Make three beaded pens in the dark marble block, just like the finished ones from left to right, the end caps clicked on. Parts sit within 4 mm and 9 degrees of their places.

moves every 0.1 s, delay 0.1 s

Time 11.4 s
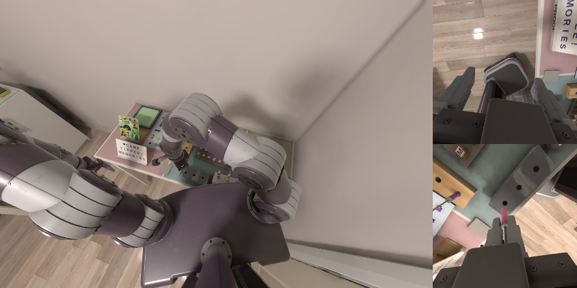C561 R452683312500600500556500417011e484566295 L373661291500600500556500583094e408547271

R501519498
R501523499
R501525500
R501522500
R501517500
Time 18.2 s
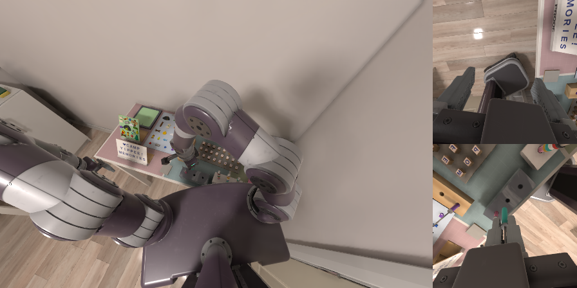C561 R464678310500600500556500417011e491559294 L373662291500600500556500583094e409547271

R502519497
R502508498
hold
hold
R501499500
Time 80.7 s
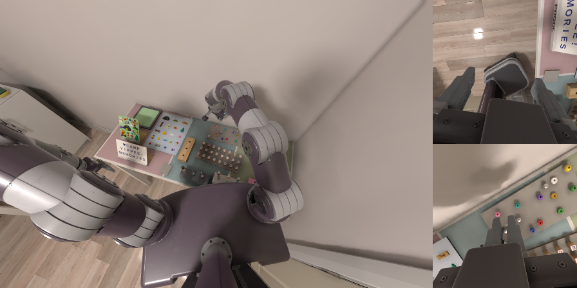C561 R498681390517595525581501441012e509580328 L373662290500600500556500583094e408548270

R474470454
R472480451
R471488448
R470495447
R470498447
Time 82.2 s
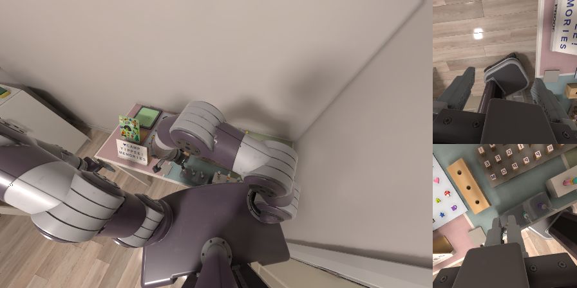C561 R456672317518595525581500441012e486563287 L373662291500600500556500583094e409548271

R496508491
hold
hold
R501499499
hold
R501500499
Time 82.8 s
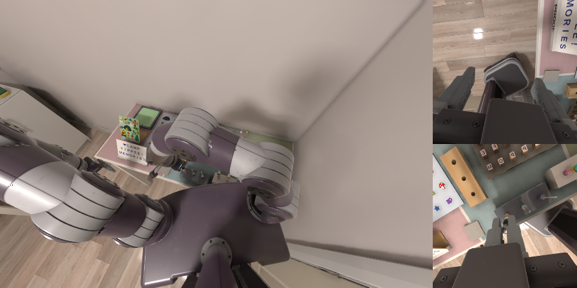C561 R454675314518595524580500441012e484565285 L373662291500600500556500583094e409548270

R501502499
R501504499
R501505499
R501505499
R501505500
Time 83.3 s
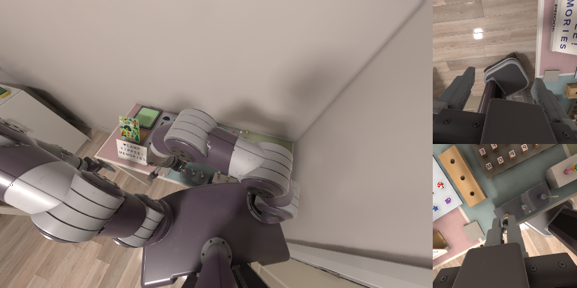C561 R454676313518595524580500441012e483566285 L373662291500600500556500583094e409548270

R501505500
R501506499
R501505499
hold
hold
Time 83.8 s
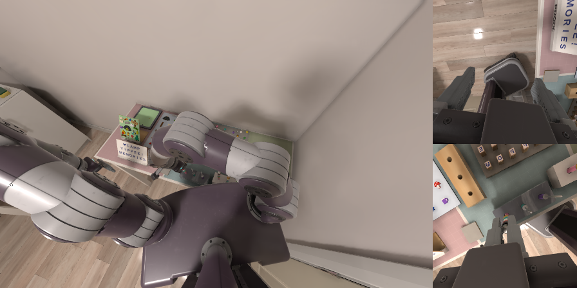C561 R454680313518595524580500441012e482569286 L373662291500600500556500583094e409548270

hold
R501500501
R502500501500500500510
R502500501500500500507
hold
hold
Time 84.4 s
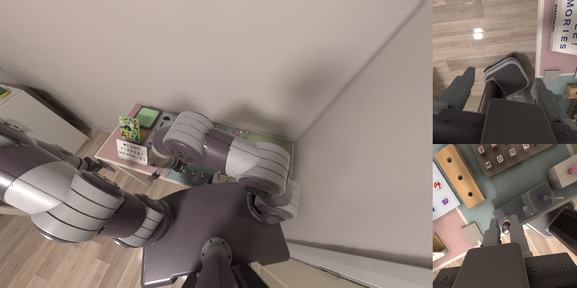C561 R454680314518595524580500441019e482569286 L373662291500600500556500583094e409548270

R501499499499500501500
R500497498495500504500
R499495497491500507500
R500493497489500508500
R500493497488500509500
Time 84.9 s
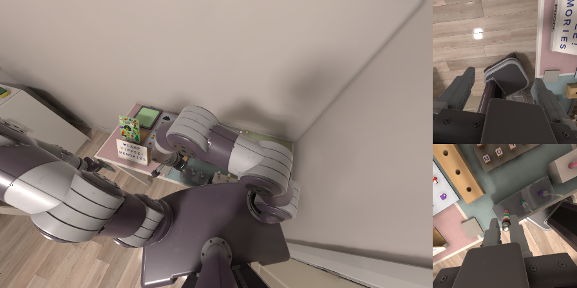C561 R453679313510599514580500441019e485566289 L373662291500600500556500583094e409548270

R499493497489500508500
R499493497490500507500
R499495498494500505500
hold
hold
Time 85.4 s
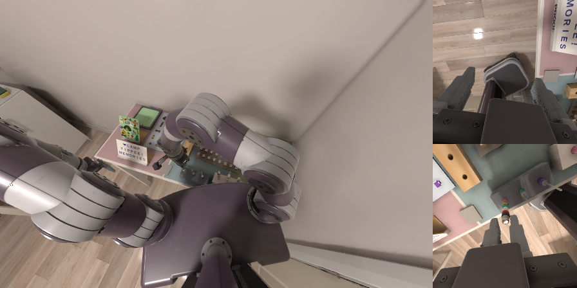C561 R452676312500600500580500440019e489563292 L373662291500600500556500583094e409548270

hold
R502500499500500500481
hold
hold
hold
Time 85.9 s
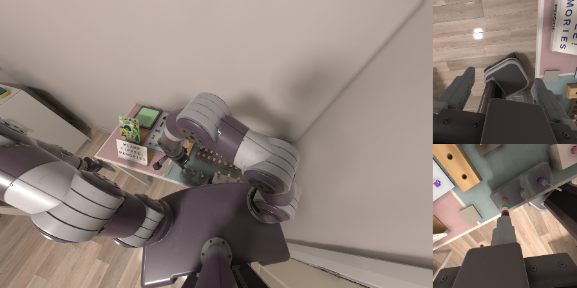C561 R453676312500600500580500440000e489563292 L373662291500600500556500583094e409548270

R501501499
R501506499
R501510499
R502512499
R503510499
hold
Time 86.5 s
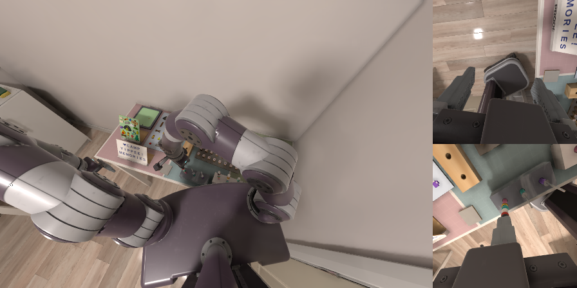C561 R452679312499600501580501440000e488564293 L373662291500600500556500583094e409548271

R503509499
hold
hold
R502502500
R502494500
R504487504
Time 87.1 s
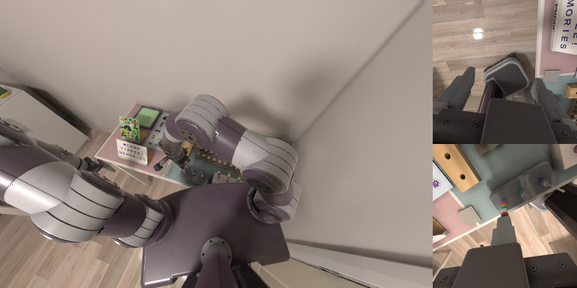C561 R453678312500600500580500440000e488564293 L373662291500600500556500583094e409548270

R509482509500499500522
R522487521
R534494533500499500500
R541498540500499499500
R542499542500499499500 L501499500
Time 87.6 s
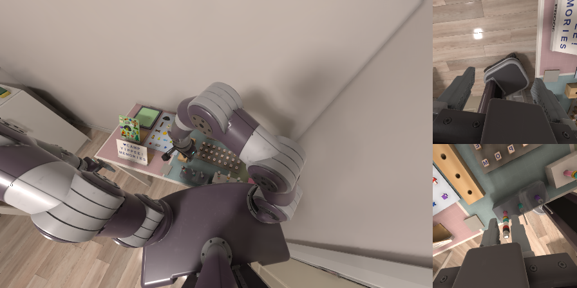C561 R464673325500600500581500442022e497560299 L373662291500600500556500583094e409548270

R542499543501499499500
R542500543501498499500
R543500542
R543499542
R543499542501499499500
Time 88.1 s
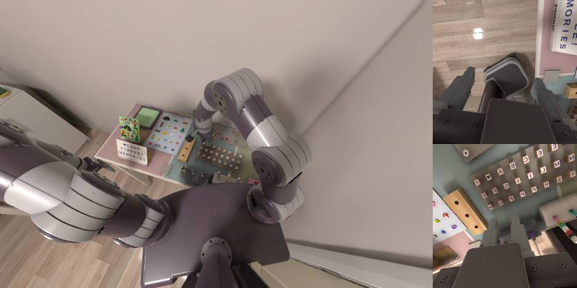C561 R485673346500600499583500444022e509561311 L373662291500600500556500583094e409548270

R542499543501498499500
R543501542
R543502542501499500500
R542507542501499500500
R541514540501498499500
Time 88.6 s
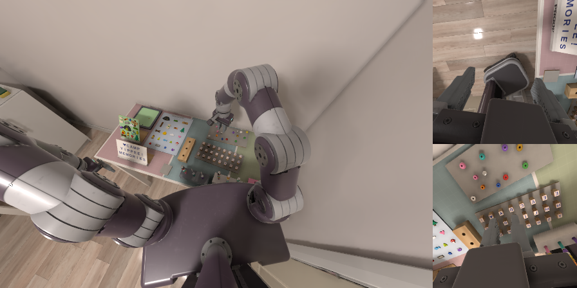C561 R504674366499600499584500446022e518565320 L373662291500600500556500583094e409548270

R538524537
R533533533501499499500
R526543526
R519549519
R512549511501499500500
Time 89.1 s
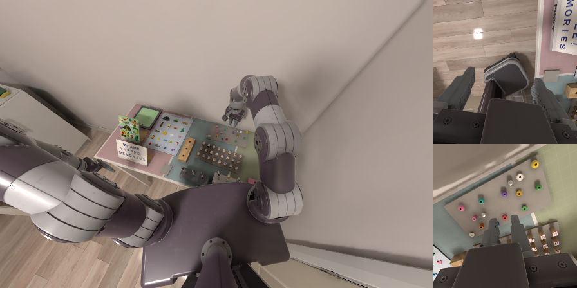C561 R520690383500600499585500447022e527581333 L373662291500600500556500583094e408548270

R507543506
R503531503
R501519500
R500508500
R500502499
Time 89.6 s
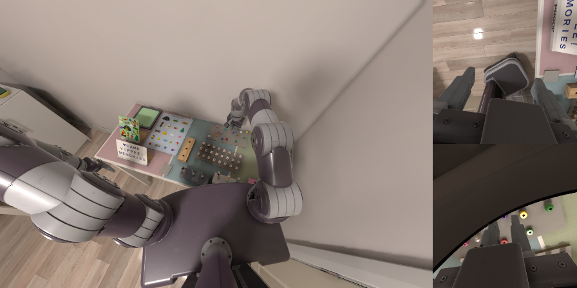C561 R522707385500600500585500448022e529599339 L373662290500600500556500583094e408548270

hold
hold
R500507500
R500514500
R500517500
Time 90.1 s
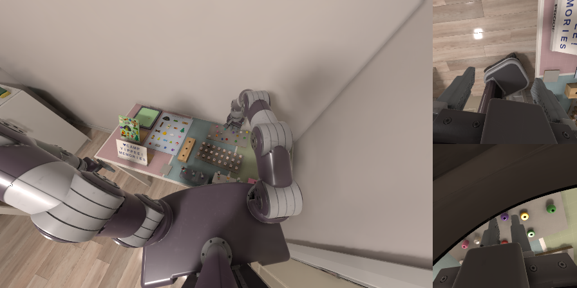C561 R522709386500600500585500448022e528599339 L373662291500600500556500583094e408548270

R501515499
R501510499
R501505499
hold
hold
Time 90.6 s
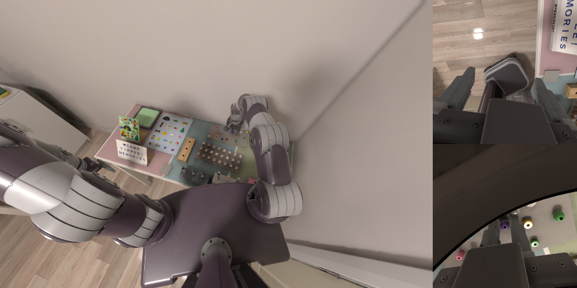C561 R522715386500600500585500448022e528606340 L373662290500600500556500583094e408548270

R500499499500500500478
hold
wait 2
R501498500
R501490500
R500479499
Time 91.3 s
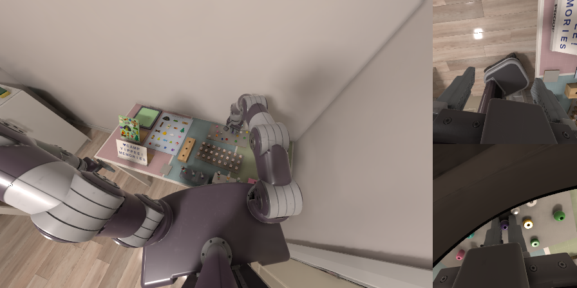C561 R522715386500600500585500448014e528606340 L373662290500600500556500583094e408548270

R499463496
R497450494
R493444489
R488445482
R483450475
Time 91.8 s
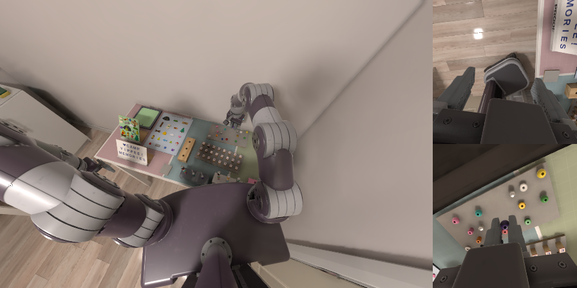C561 R520693383500600501586500448014e527583334 L373662290500600500556500583094e408548270

R478456469
R472466462
R469474458
R467483454
R465490453
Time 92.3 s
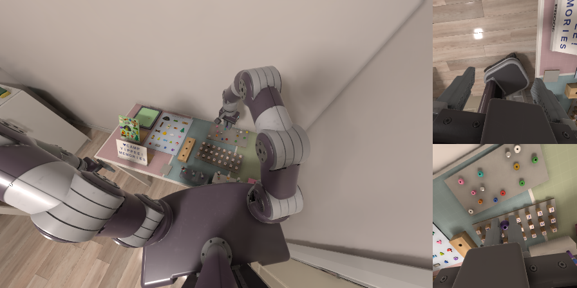C561 R507675365501600501585500448014e519564319 L373662291500600500556500583094e409548270

R464495452
R465498451499500501500
R465500451
R465500451
R464500452
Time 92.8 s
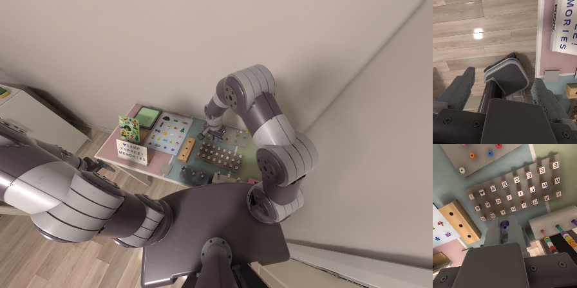C561 R489673341501600501586500448014e509558306 L373662291500600500556500583094e409548270

R464500451
R465499451
R466499452
R469500457
R474502463
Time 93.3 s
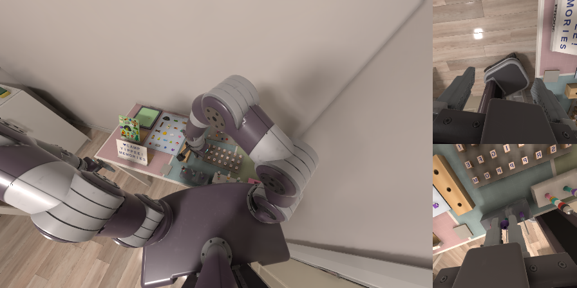C561 R473673320501600501585500448014e501556296 L373662291500600500556500583094e409548270

R484505476
R492508487499500501500
hold
R500502499
hold
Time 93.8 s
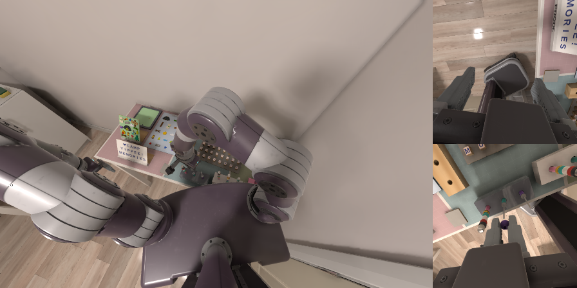C561 R465675309501600500585499448014e495558291 L373662291500600500556500583094e409548270

hold
hold
R500501499
R499503499
R499504498
R500504498
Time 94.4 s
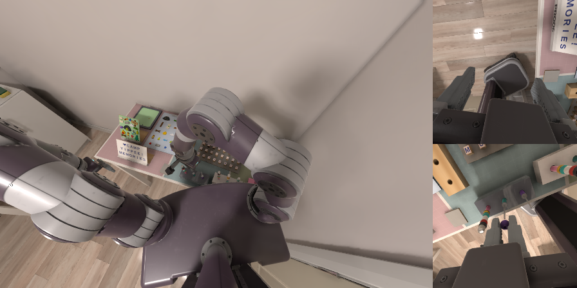C561 R464676309501600500585500448014e494559291 L373662291500600500556500583094e409548270

R500504499
R501504499
R501504499
R501505499
R501505500
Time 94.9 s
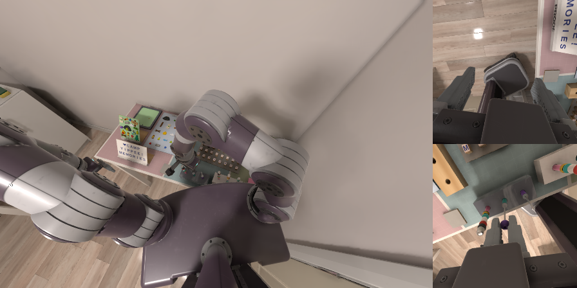C561 R464679308501600500585500448014e493561292 L373662291500600500556500583094e409548270

R501504500
hold
R501500499
hold
hold
R501514499
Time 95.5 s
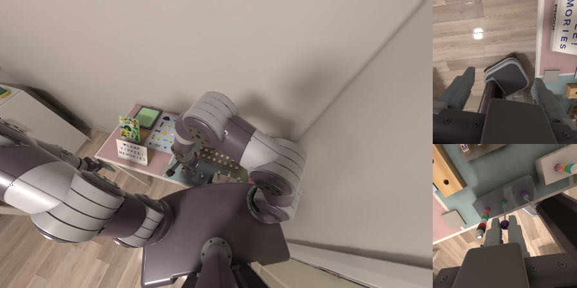C561 R464681308500600500585500448014e492562292 L373662291500600500556500583094e409548270

R501529499
R501536499
R501533500
R502522499
R502510499500500501510
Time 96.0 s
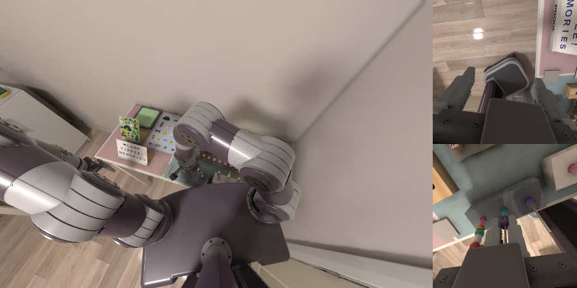C561 R464696308501600500585499448014e486573296 L373662291500600500556500583094e409548270

R501502499500500501507
hold
hold
R501497500
R501490500
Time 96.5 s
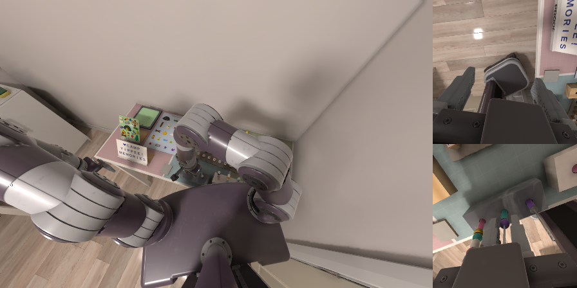C561 R464696308500600500585500448021e485574296 L373662291500600500556500583094e409548270

R501480499
R501464499
R502452500
R502446504
R504450511
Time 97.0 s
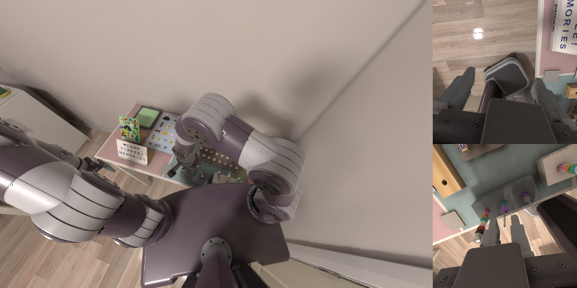C561 R464677309499600500586501448021e494559291 L373662291500600500556500583094e409548270

R509468528
R513488546500500499500
R515499555
R516500557
R517499557
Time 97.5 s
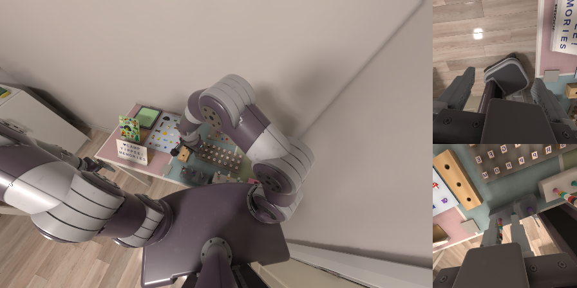C561 R469670330500600499586500448021e501558300 L373662291500600500556500583094e409548270

R517500556
R516503556
R516507556
R516514554
R515522551
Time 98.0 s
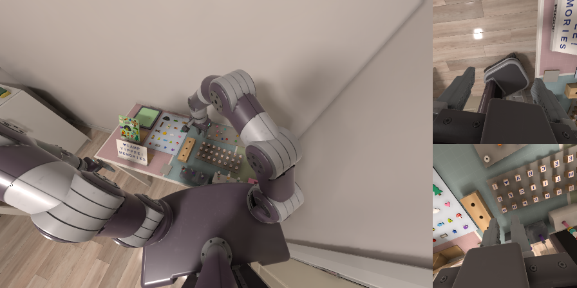C561 R476671356500600499586500448021e504565313 L373662291500600500556500583094e409548270

R513531546
R512539539
R510547530
R507551521502501500500
R504549513
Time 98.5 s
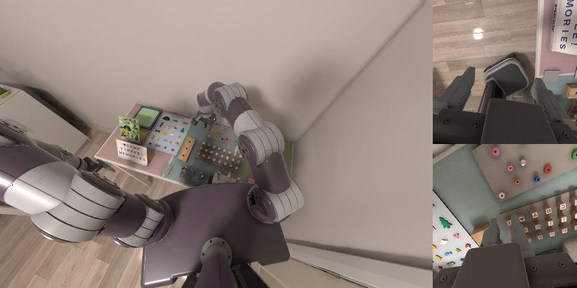C561 R481691376500600499586499448021e505585329 L373662290500600500556500583094e409548270

R503542507
R503530503
R502519500
hold
R501502499
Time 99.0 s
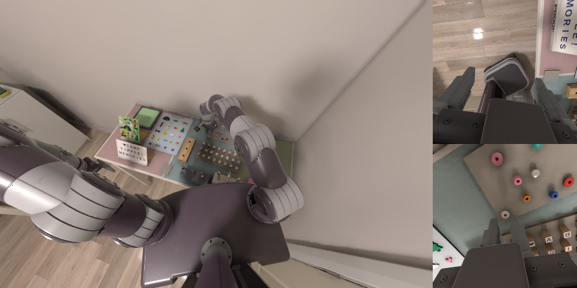C561 R482707379500600500585500448021e504602333 L373662290500600500556500583094e409548270

hold
hold
R501507499
R501515499
R501518499
R501515499
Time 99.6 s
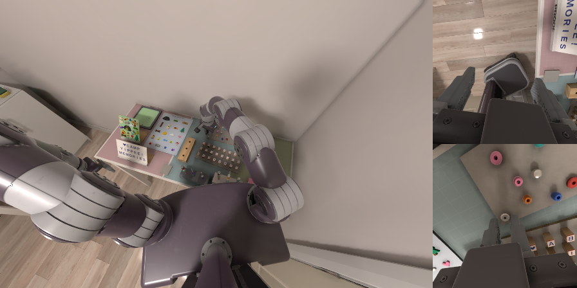C561 R482711379500600500585500448021e504607334 L373662291500600500556500583094e409548270

R501510499
R501505499
hold
hold
R501499500500500500479
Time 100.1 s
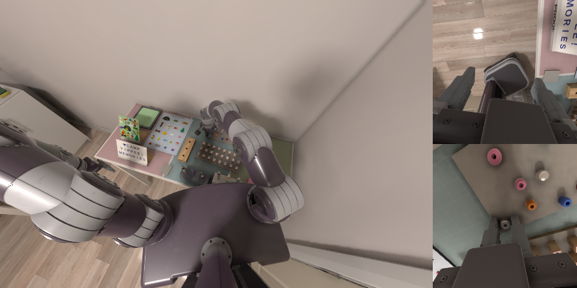C561 R482715379500600500585500448021e504609334 L373662290500600500556500583094e409548270

hold
hold
hold
R501498499
R501490499
R501479498
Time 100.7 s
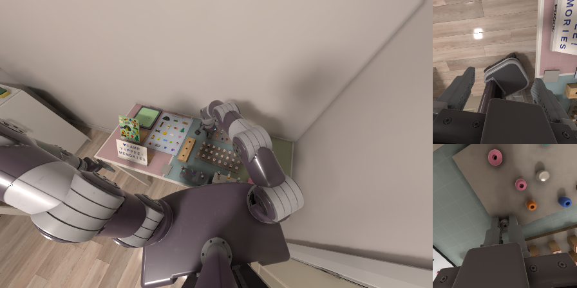C561 R482714379500600500585500448015e504608334 L373662290500600500556500583094e409548270

R501462496
R500450493
R498444487
R496445480
R493450470
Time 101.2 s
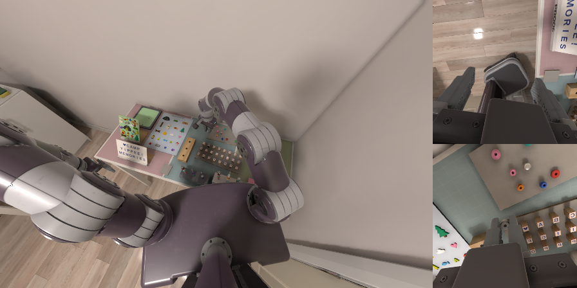C561 R481691374500600501585501448015e505586328 L373662290500600500556500583094e409548270

R491456462
R489465453
R488474448
R487483445
R486490443
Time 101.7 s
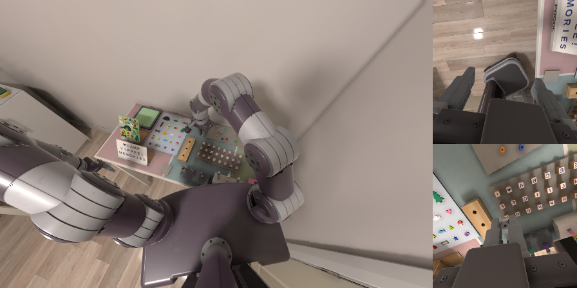C561 R476675354500600501585501447015e503568316 L373662291500600500556500583094e409548270

R486495442
R486498441
R486500441499499501500
R486500442
R488500447
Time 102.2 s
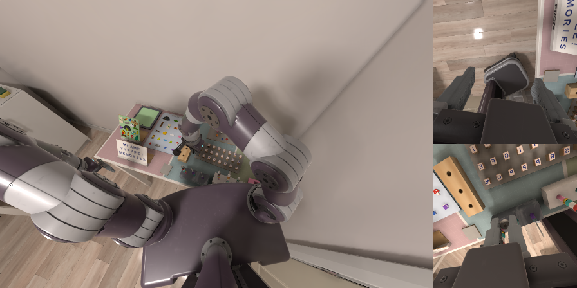C561 R468673322500600501586501448015e498558297 L373662291500600500556500583094e409548270

R490501456
R493505471
R497508485
R499506494
hold
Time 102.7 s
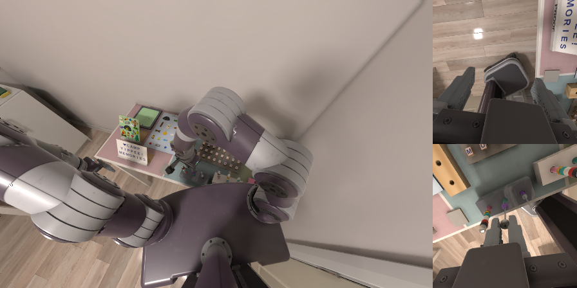C561 R465676309500600501586500448015e495558291 L373662291500600500556500583094e409548271

R501500499
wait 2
R501501499
R500503498
R500504498
R501505499
